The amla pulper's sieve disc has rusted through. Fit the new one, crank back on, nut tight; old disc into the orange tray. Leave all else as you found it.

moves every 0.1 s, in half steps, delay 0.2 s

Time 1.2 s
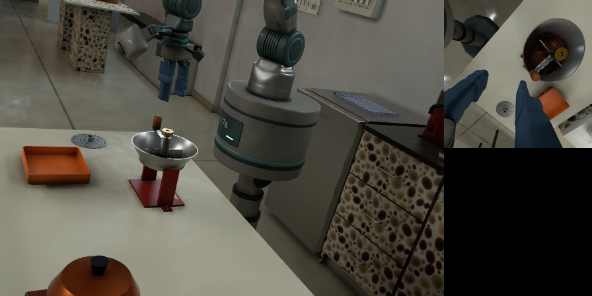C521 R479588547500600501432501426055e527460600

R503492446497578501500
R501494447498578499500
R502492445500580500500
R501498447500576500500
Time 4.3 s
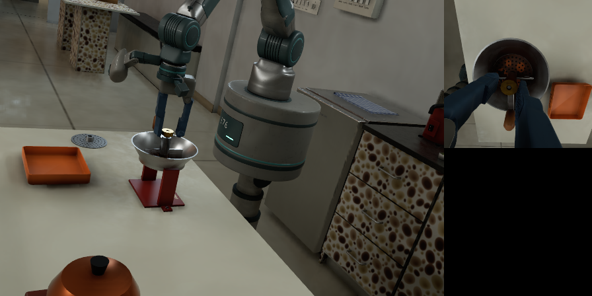C521 R482602522500600500402500481037e523474581

hold
hold
hold
hold
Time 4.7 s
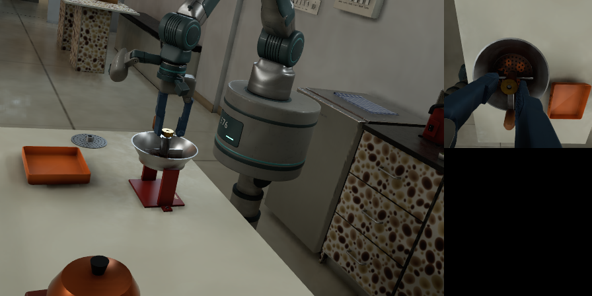C521 R482602522500600500402500481033e523474581

hold
R497496501500496500500
R501496498500478500500
R503498495500452500500
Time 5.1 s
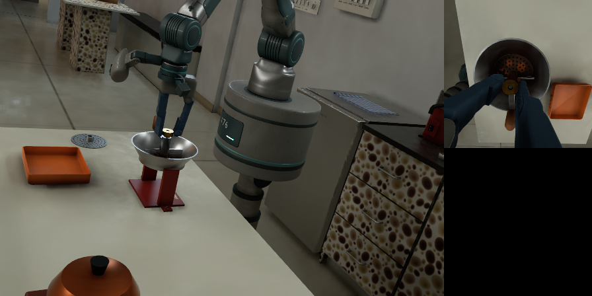C521 R483602522500600500402500481028e523474581

R505498494498428499500
R508498493498410499500
R510498494498396499500
R512498494498390499500
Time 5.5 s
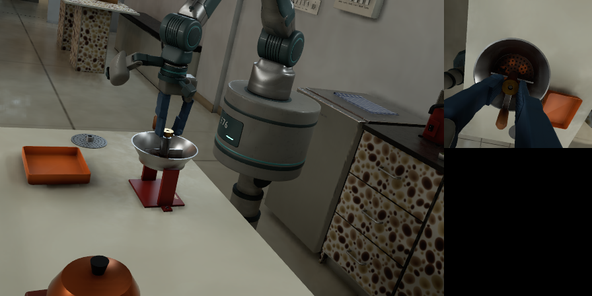C521 R483602520500600501416500445028e523475580

R514498498498388499500
R515498501498386499500
R518498504500386500500
R516498508500386500500
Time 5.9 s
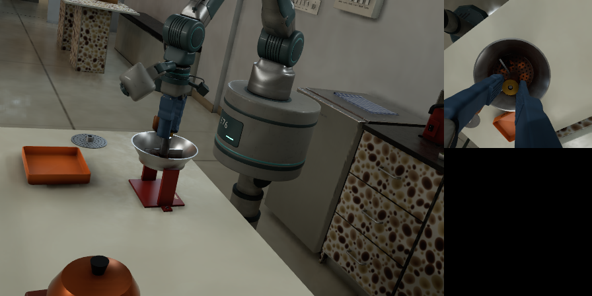C521 R485602519500600500483500401028e524475579

R517498510501386498500
R516498514501386498500
R512498517501386498500
R508498520503386499500
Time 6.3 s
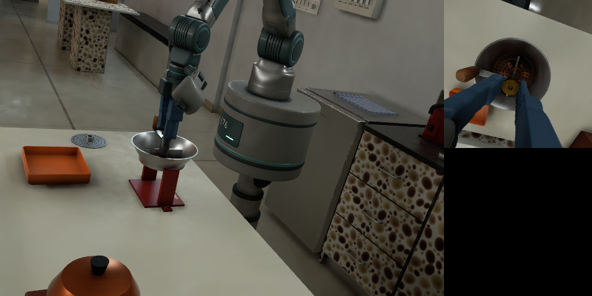C521 R488602519499600500563500422028e526473580

R506498520503386499500
R503498521502386501500
R499498521502386501500
R496498522502386501500
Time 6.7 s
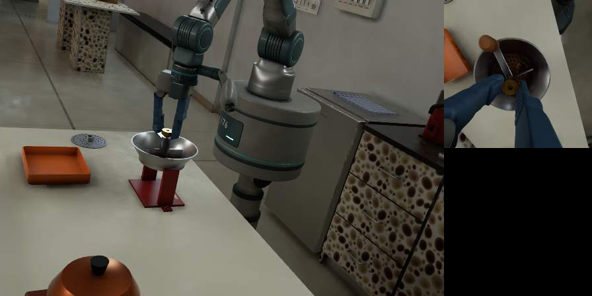C521 R490602521500600499600500496028e526472582

R492498521501386503500
R490498517501388503500
R486498516501388503500
R485496513501386503500
